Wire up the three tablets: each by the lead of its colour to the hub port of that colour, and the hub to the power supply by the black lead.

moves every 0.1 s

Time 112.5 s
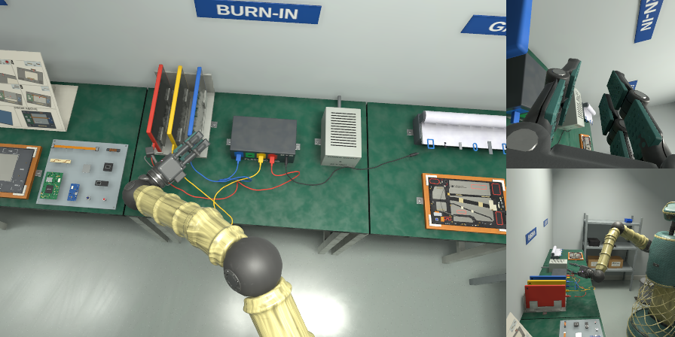C570 R460769368569501573539415464034e501700272

R555500502505504507500
R554500502504504506500
R554500503504504506500
R555502503504504506500
R555502502505504506500
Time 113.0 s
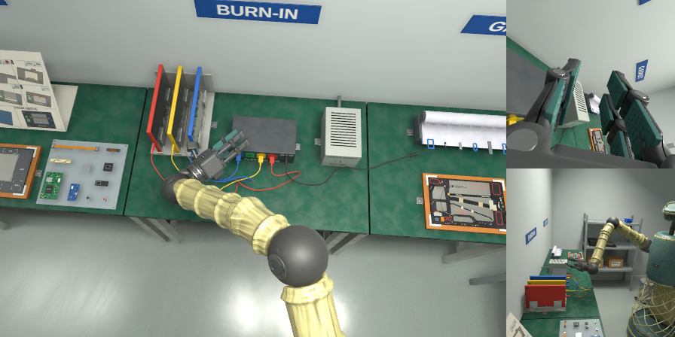C570 R490769370573504568546424455034e522692276

R554503501505504506500
R553503502504503506500
R553503502504503506500
R554504502505503506500
R554504502505503506500e537495500
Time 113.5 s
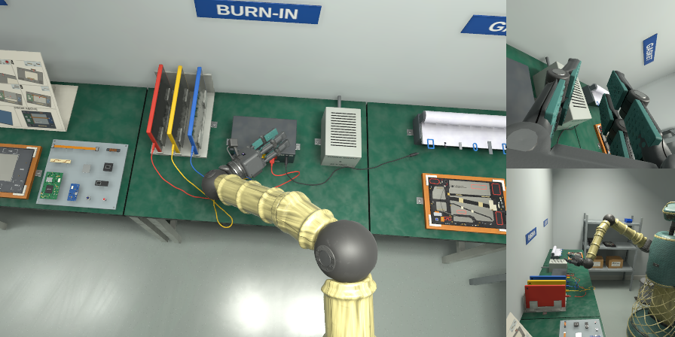C570 R519771372576507565552434446034e544688278

R553505502504503506500
R553505502504504506500
R553506502504504506500
R553506502505503506500
R553506501505503506500
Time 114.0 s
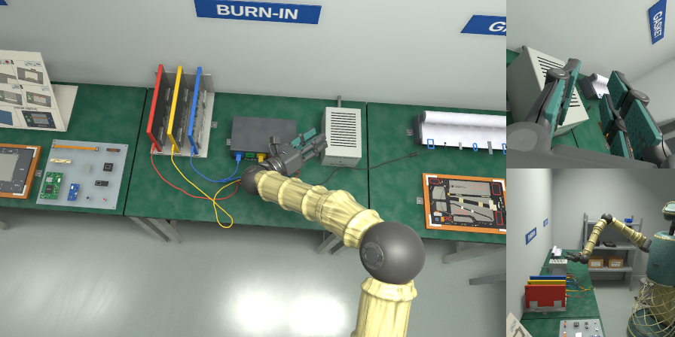C570 R545774374578510561555444438034e565688277

R554506501505503506500
R553507502504503506500
R553508502504503506500
R553508502505503506500
R553509501505503506500
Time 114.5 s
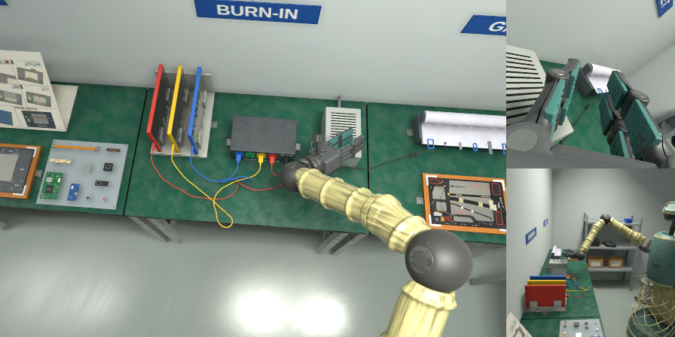C570 R575778376580514558558456431034e588690274

R553510501505503506500
R552510501506503507500e535509490
R552511502506504507500
R551513501506504508500
R550515501506504508500
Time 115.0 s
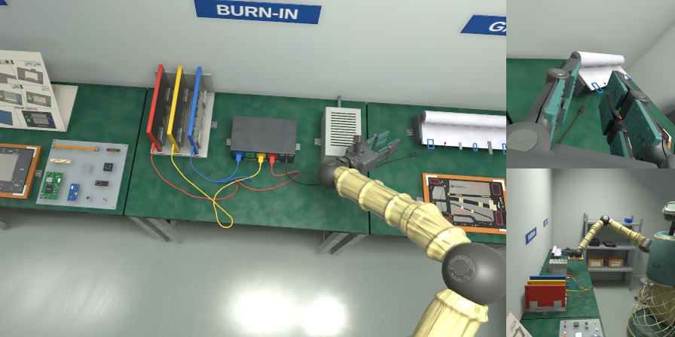C570 R606785378582520554557473423034e607696269

R550518502507504509500
R548521502508505510500
R543527502509505511500
R537533502509505512500
R526534503507504509500
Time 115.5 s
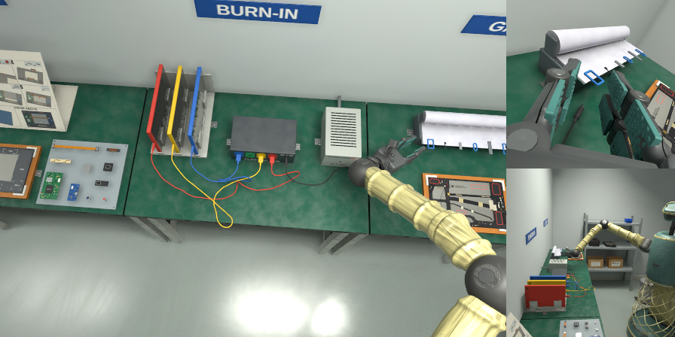C570 R630800380582529550553497415034e624709265

R516532503504502505500
R507525503
R503516502
R500506500500500500500
R499501499
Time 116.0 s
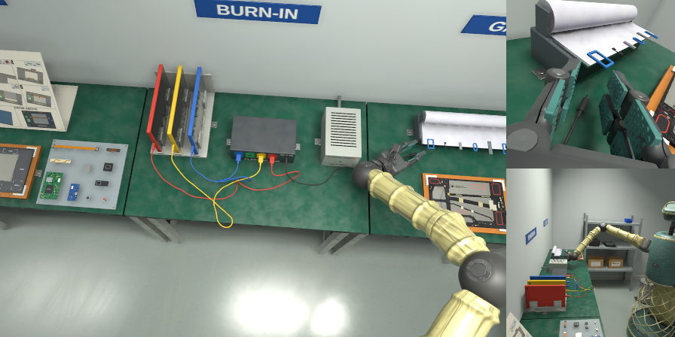C570 R634811382582531549552500414035e624716268

hold
hold
R503502501500501500500
R507506503500502500490
R507509503
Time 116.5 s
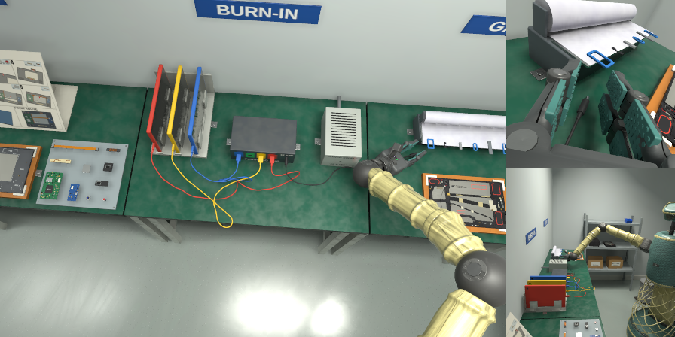C570 R635812383582531548550500413027e624718269

R504511501500501500500
R501509500501501500500
R499510499e493504506
R498508499e494503505
R498505499
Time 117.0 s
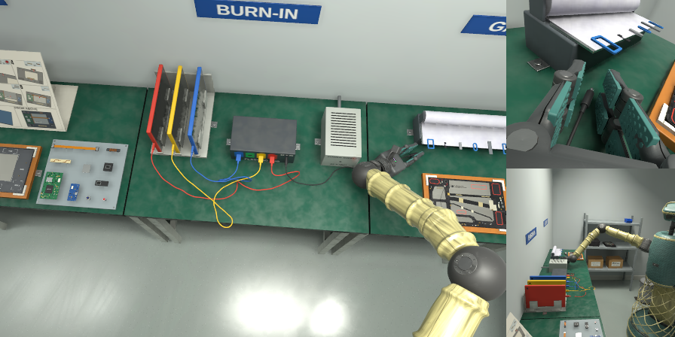C570 R636818383583530547549501413025e621720271

hold
R500501499
hold
R501501500500500500490
R501501500500500500490
R501501500500500500490
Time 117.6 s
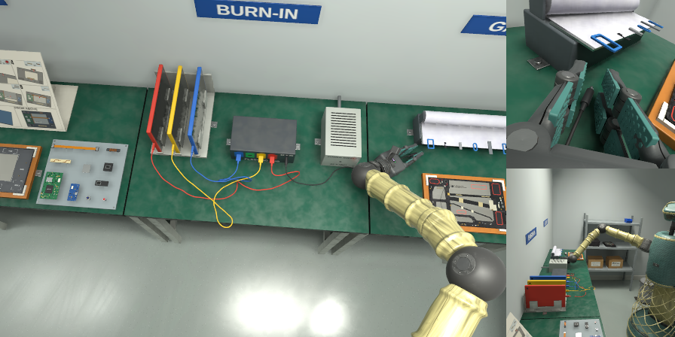C570 R636818383583530547549501413015e621721271

R500501500500500500485
hold
hold
hold
hold
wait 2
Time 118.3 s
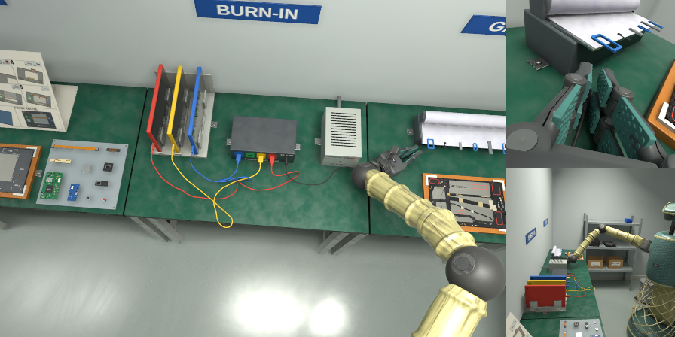C570 R636818383583530547549501413010e621721272

R495495495
R488489491
R480481486500499500500
R474477483500497500500
R468475479500493500500
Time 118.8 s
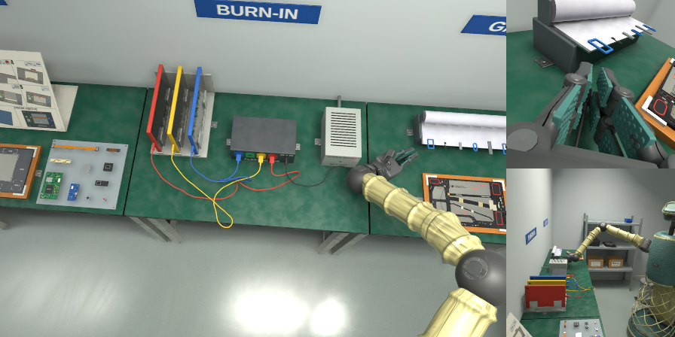C570 R629812377581530549552501414010e623715268

R463473477500490500500
R461473477500488500500
R462476478500486499500
R465481480500484499500e515482479
R468485481500482500500e515485479
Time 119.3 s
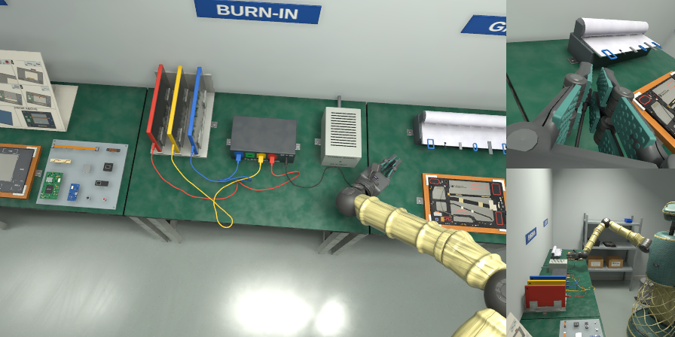C570 R611800366570530565568500427010e632704257

R469488483500482500500
R471491484500482500500
R472495485501482500500
R472499485501482500500
R470501483500482500500
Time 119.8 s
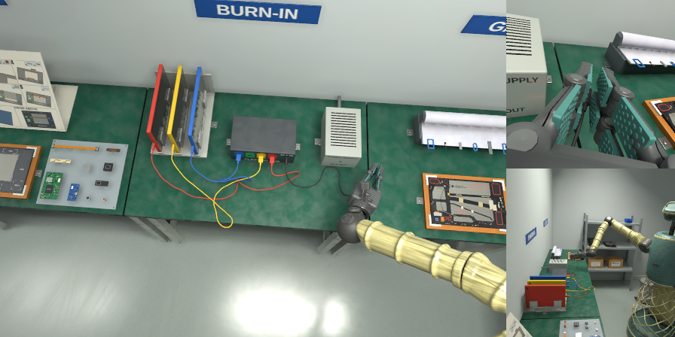C570 R594795356542529586590500456010e641701247

R467504482500481500500e510500488
R463508480500482499500
R461513480500482499500
R465517486500484500500
R473519493500487501500
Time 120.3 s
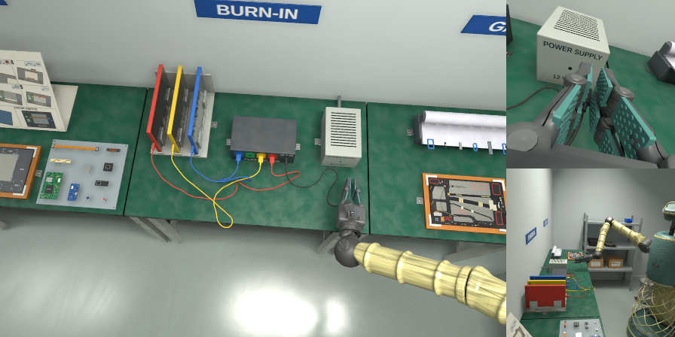C570 R576801346513529595599499487010e645704244

R483517500500492501500e499512508
R492513505
R497507505
hold
hold
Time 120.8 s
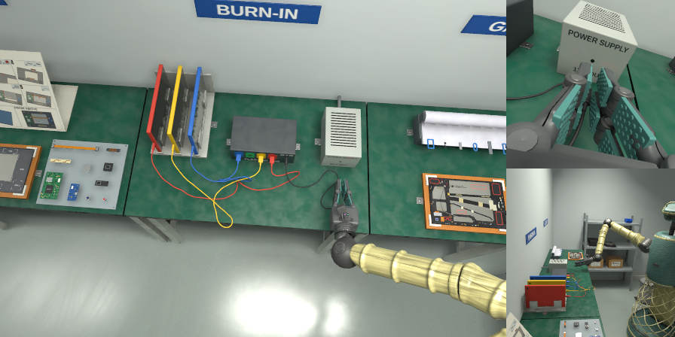C570 R571807347506529595600500494010e644708248

hold
R501500512
R503500524
R503500527
R501499522
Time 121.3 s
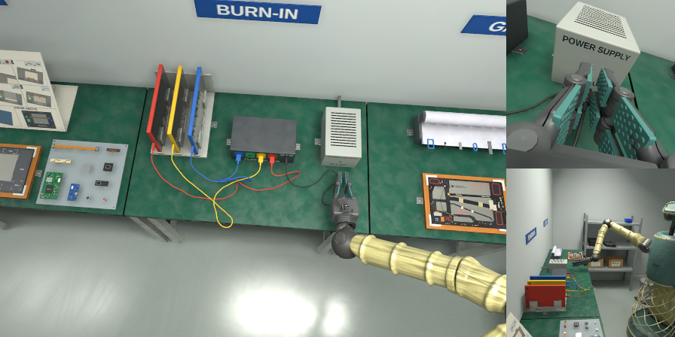C570 R572807355506529595600500494010e641709250

R500498517
R500499513e493498506
R501500510e494498505
R500499507
R500498505
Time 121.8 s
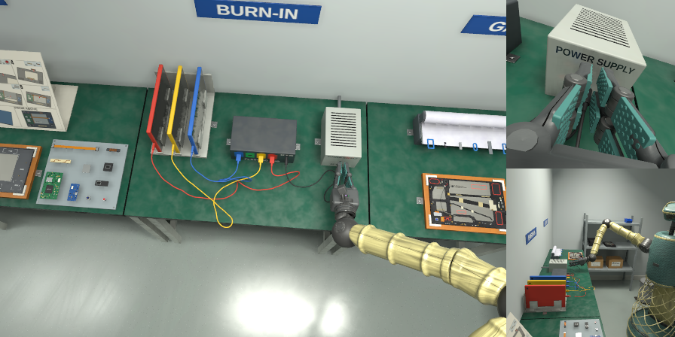C570 R572807362506529595600500494010e638708253

R500499504
R500500505501500499500
R500500505
R501500507
R501500509502500500500
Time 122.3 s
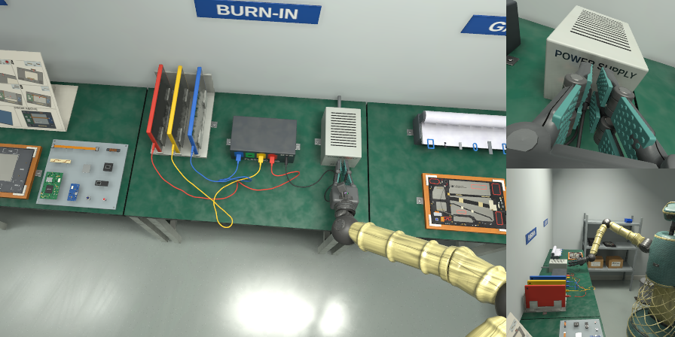C570 R572807364506529595600499494009e637708254

R501500508
hold
hold
R501499503501500500500
R501499500500500500510
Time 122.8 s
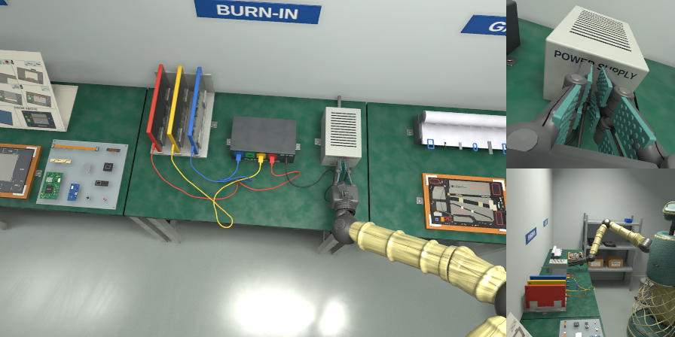C570 R572807364506529596600500494009e638709254

R500499500500500500508
hold
R499499499
R500499498501500499500
R500501496505500499500
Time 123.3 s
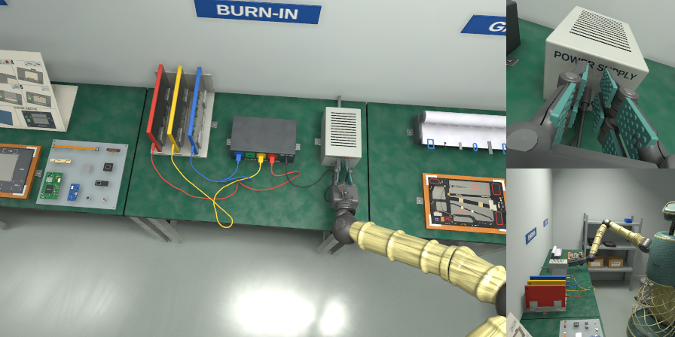C570 R572807364506529596600499494017e638709254

R499502493510500499500
R499503492512500500500
R499503492512500500500e501517506
R499501494e498510505
R498499497503500499500
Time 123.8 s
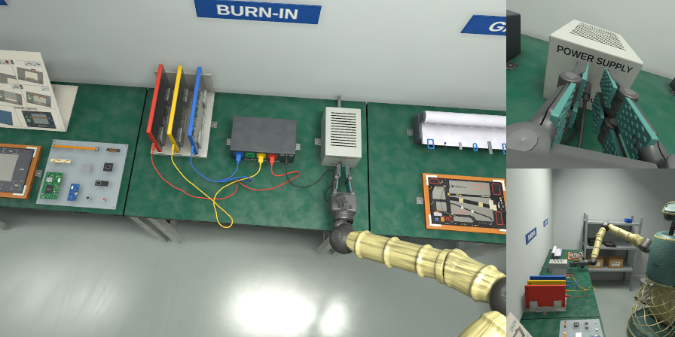C570 R572809361506512599600500494018e639717256

R499498499
hold
hold
R500499500500500500483
hold
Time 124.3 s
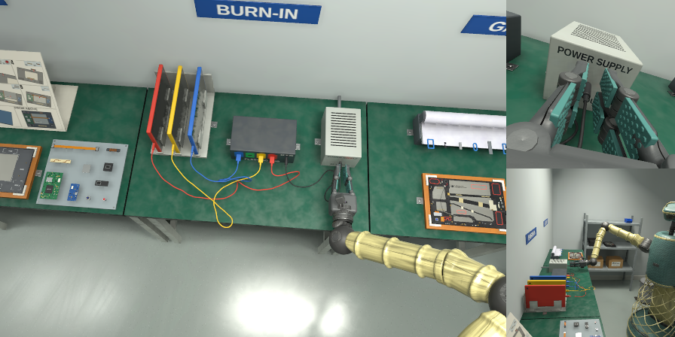C570 R572808361506511599600499494016e639717256

hold
R499500499
R499500501
R500500505
R500499509501500500500
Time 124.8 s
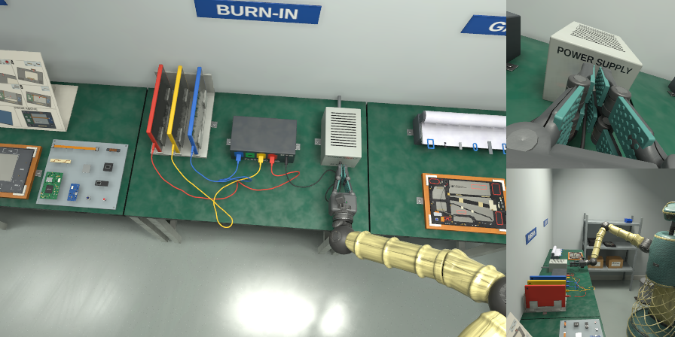C570 R572808361506511599600499494005e639717256

R501499513502500500500
R501498516
R501498515503500500500
R501498514
hold
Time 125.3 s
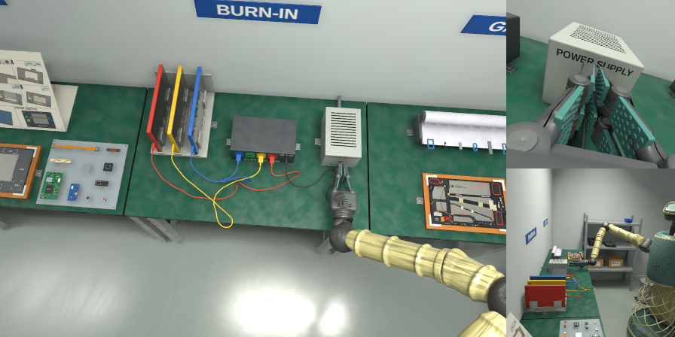C570 R572808362506511599600500494005e639717257

R502500514
hold
R501500513
R501500510502500500500
R501499507501500500500
R500499503500500500500
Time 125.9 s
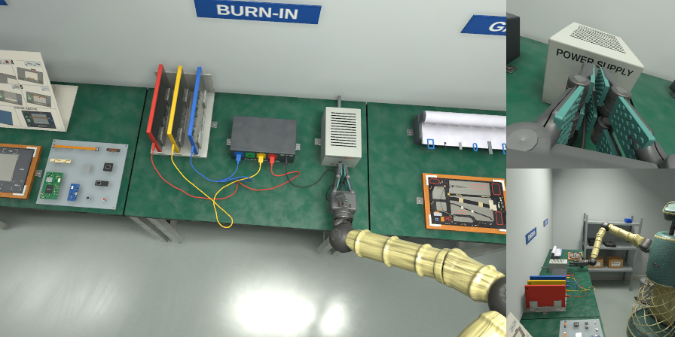C570 R572808362506511599600500494005e639717256

R500499501
R499499500500500500500
R499499500
hold
hold
R500500502501500500500
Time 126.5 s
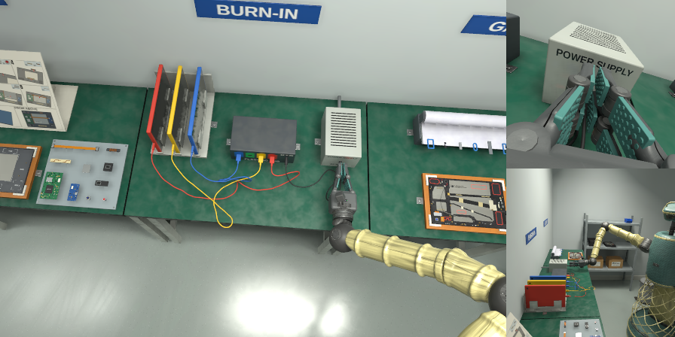C570 R572808362506512599600500494005e639717256

R500500506502500500500
R500499510502500499500
R501498514503500499500
R502497516
R502497518
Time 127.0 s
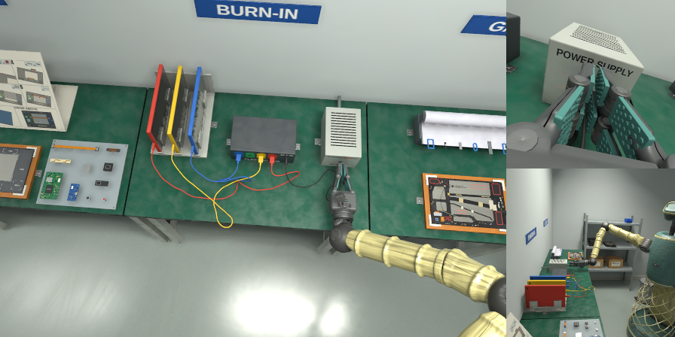C570 R572808362506511599600499494005e639718256

R502499518504501500500
R502500517e490502510
R502501517
R502502516
R501501513502500500500
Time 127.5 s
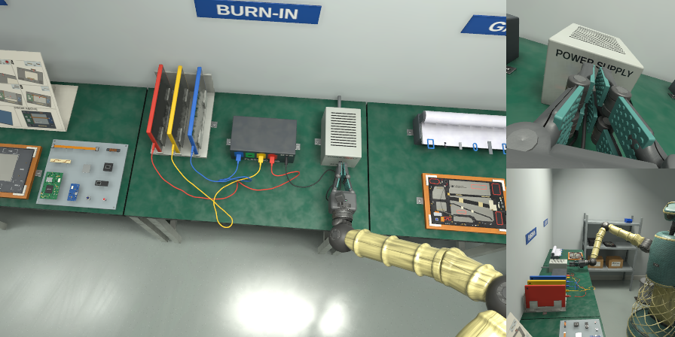C570 R572808363506510599600499494005e638718257

R501500509500500500500
R501499504
R500499501500500500500
R499500499499500500500
R499500498
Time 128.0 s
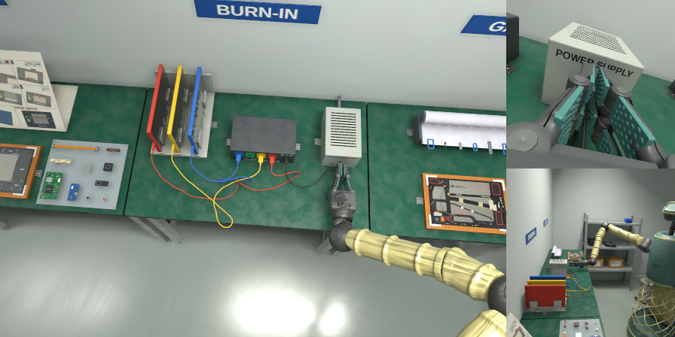C570 R572808363506511599600499494005e639717257

hold
R500500498
R499500498
hold
R499500498500500500515
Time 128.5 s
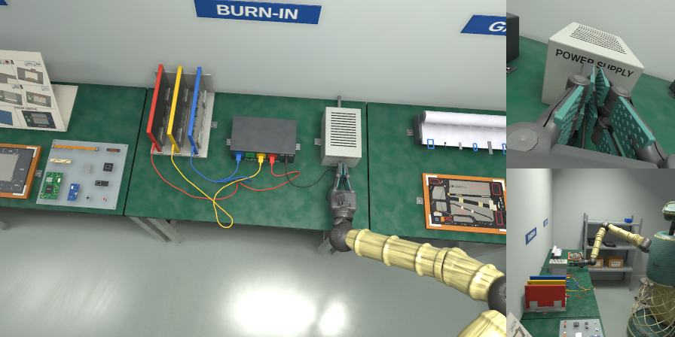C570 R572808363506511599600499494005e639717256

hold
R500499500
hold
R499498499
R499494494
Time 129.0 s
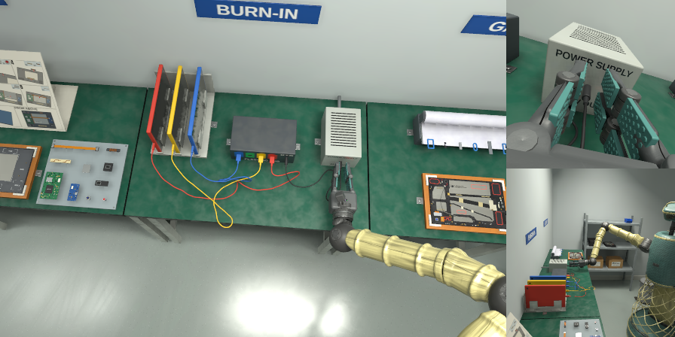C570 R572808362506511599600499494021e639717256

R499487490
R499477485e510489485
R498469483500500500539e515487479
R498468483497500500500e521491473
R498471484493500501500e513480475
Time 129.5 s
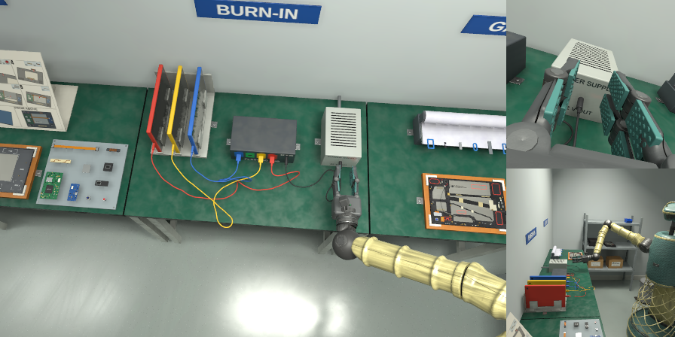C570 R572794354506515599600499494050e647712246

R498473484491500501540e495457481
R497470483490500500540e486444481
R496466480489500500539e486444475
R496466478489500500500e487448471
R498474483491501501500e488458476
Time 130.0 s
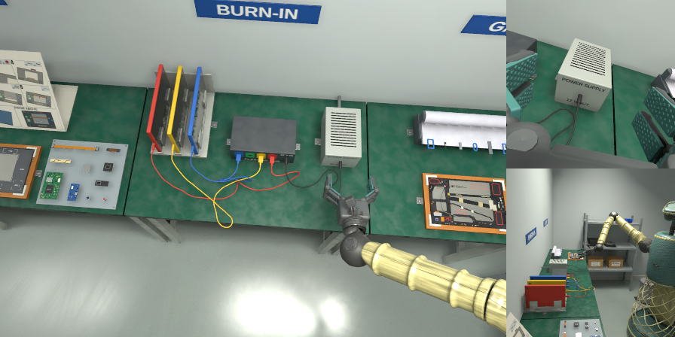C570 R571778344505532594600499495112e643687233

R500483489493501501500e484464483
R500487492493500500500e477461486
R498486491493500500500e462450487
R497484489493500500500e447441487
R497487489491500500500e439441486
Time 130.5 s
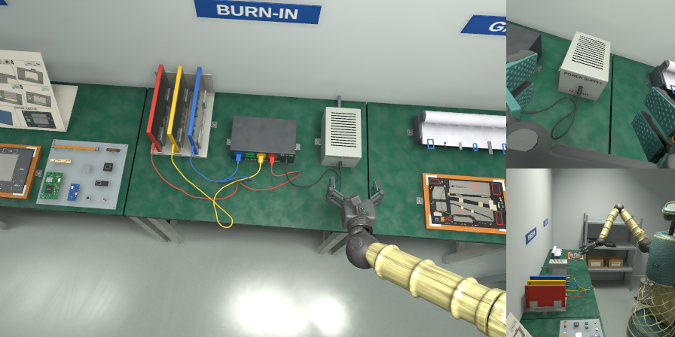C570 R571771339505543590600500494112e627663225

R498489491489501500500e440449485
R500493495492501501500e460469490
Re483487496
R502501501499500500500
R500500500
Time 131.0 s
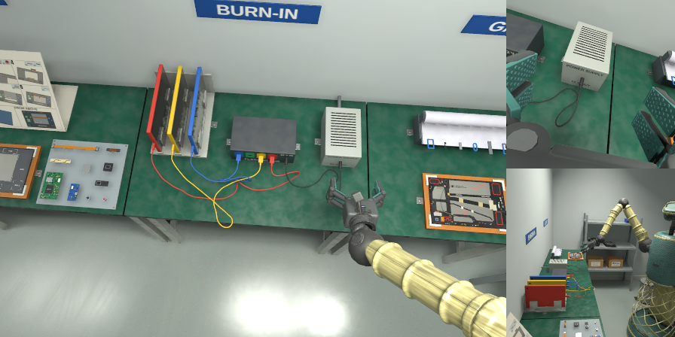C570 R571769337505552585600500494112e610649220

hold
hold
hold
hold
hold
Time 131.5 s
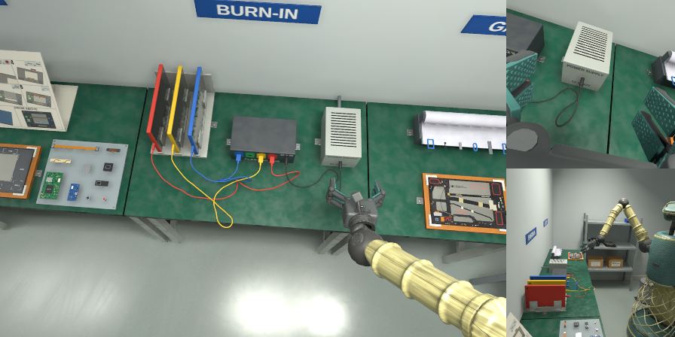C570 R571768337505552585600500494112e610649220

hold
hold
hold
hold
hold
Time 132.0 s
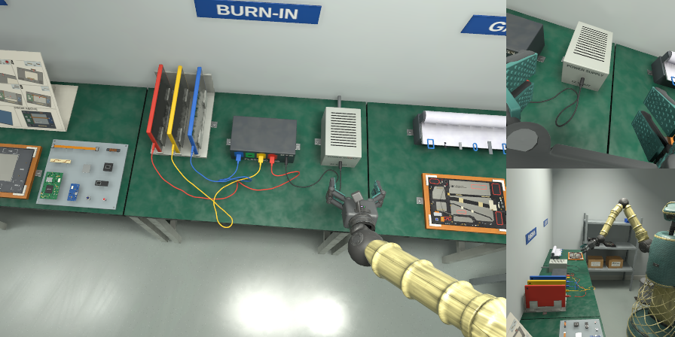C570 R571768337505552585600500494112e610649220

done
